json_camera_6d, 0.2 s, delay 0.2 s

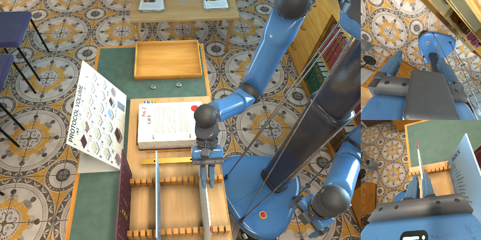R 88 205 872, 3 98 21, -100 4 -3, 13. L 410 337 907, -1 56 83, -48 -73 49, 94. Base. Camera 1105, 1 -56 -83
{"right": {"position": [0.088, 0.205, 0.872], "rotation": [0.041, 0.209, -0.977, -0.999, 0.042, -0.032], "gripper": 0.013}, "left": {"position": [0.410, 0.337, 0.907], "rotation": [-0.878, 0.393, -0.272, -0.478, -0.731, 0.487], "gripper": 0.094}, "base": [0.000, 0.000, 0.000]}

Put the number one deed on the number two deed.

{"right": {"position": [0.087, 0.214, 0.887], "rotation": [0.047, 0.269, -0.962, -0.999, 0.038, -0.038], "gripper": 0.014}, "left": {"position": [0.410, 0.337, 0.907], "rotation": [-0.878, 0.393, -0.272, -0.478, -0.731, 0.487], "gripper": 0.094}, "base": [0.000, 0.000, 0.000]}
